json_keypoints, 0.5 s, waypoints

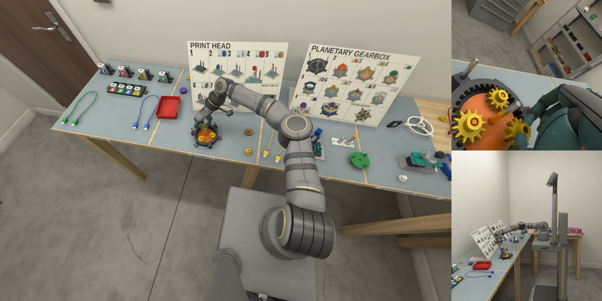R 437 360 36, -1 5 -100, -57 82 4, 5, tips 15 26 91, 16 48 92, 6 37 55. Base. Camera 3 171 685, 46 9 -89, 19 -98 0
{"arm": {"points": [438.7, 354.7, 155.8, 444.4, 350.3, 35.4, 430.3, 370.5, 36.5], "thumb": [14.7, 25.6, 90.7], "index": [15.7, 48.3, 91.8], "middle": [5.8, 37.4, 55.1]}, "base": [0.0, 0.0, 0.000]}

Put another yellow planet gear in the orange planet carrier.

{"arm": {"points": [438.8, 354.8, 137.1, 443.3, 352.3, 16.8, 431.4, 368.4, 17.7], "thumb": [15.3, 28.9, 89.6], "index": [15.3, 45.1, 90.8], "middle": [5.8, 37.4, 55.2]}, "base": [0.0, 0.2, 0.000]}
